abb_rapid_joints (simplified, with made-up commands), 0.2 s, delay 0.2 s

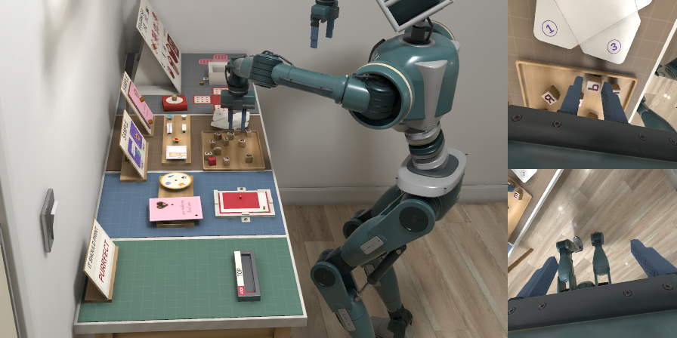R joints 122 42 -93 108 -61 100 -112, 382 -154 304, 0 0 -100, 0 -100 0, 110. L joints 97 14 -118 67 106 -69 -11, 555 89 37, 0 1 -100, -86 -51 -1, 29. Torso joints 349. Base. Camera -454 1845 1069, 41 -76 -51, -87 -49 4
T_ROB_R: MoveAbsJ [122.0,41.8,-92.9,108.3,-61.3,99.7,-111.6], v10, fine, tool0;
T_ROB_R: g_MoveTo 110.0;
T_ROB_L: MoveAbsJ [96.5,14.0,-117.7,67.4,106.4,-69.0,-10.7], v10, fine, tool0;
T_ROB_L: g_MoveTo 29.2;
Set_torso [349.4];
Set_base [0.0,0.0,0.0];

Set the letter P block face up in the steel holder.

T_ROB_L: MoveAbsJ [96.3,14.0,-117.7,67.3,106.2,-68.9,-10.7], v10, fine, tool0;
T_ROB_L: g_MoveTo 12.2;
Set_base [0.1,-0.1,0.0];
